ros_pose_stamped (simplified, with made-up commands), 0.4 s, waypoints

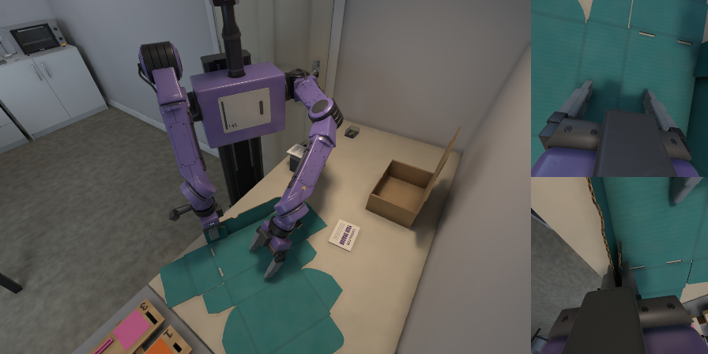R 456 -242 46, 0 0 -100, 99 13 0, 13. L 590 -124 20, 6 -50 -86, -99 -13 0, 94. Base. Camera 976 -211 725, -70 22 -68, 35 93 -6
right_pose: {position: {x: 0.4559, y: -0.2418, z: 0.0459}, orientation: {x: 0.659, y: 0.752, z: -0.003, w: 0.000}}
right_gripper: {position: 0.0132}
left_pose: {position: {x: 0.5904, y: -0.1236, z: 0.0200}, orientation: {x: 0.724, y: -0.637, z: 0.197, w: 0.174}}
left_gripper: {position: 0.0938}
base: {forward: 0.0000, left: 0.0000, turn_left: 0.000}

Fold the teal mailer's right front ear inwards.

right_pose: {position: {x: 0.4626, y: -0.2414, z: 0.0478}, orientation: {x: 0.659, y: 0.752, z: -0.002, w: -0.003}}
right_gripper: {position: 0.0296}
left_pose: {position: {x: 0.5905, y: -0.1239, z: 0.0062}, orientation: {x: 0.725, y: -0.638, z: 0.193, w: 0.170}}
left_gripper: {position: 0.0940}
